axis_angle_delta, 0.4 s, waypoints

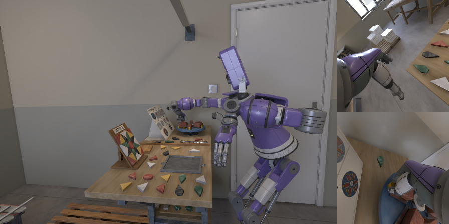R 375 -662 83, 0 -1 -100, -76 -65 0, 2, tips 15 36 124, 16 60 125, 7 45 63, -10 43 56. L 414 424 158, 0 0 -100, -64 -77 0, 96, tips 15 12 123, 21 -106 124, 4 -106 125, -13 -107 122. Base. Camera 725 1174 480, -13 -98 -15, -99 13 -5

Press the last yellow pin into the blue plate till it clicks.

right position: 0.1 0.1 -0.4; rotation: 0.54 0.76 0.37 0.5; gripper: 0.0; thumb: 0.1 1.1 -0.3; index: 0.2 -1.0 -0.3; ring: 0.0 0.0 0.0
left position: 0.1 -0.1 0.0; rotation: 0.79 0.61 -0.04 0.1
base: 0.0 0.0 0.0
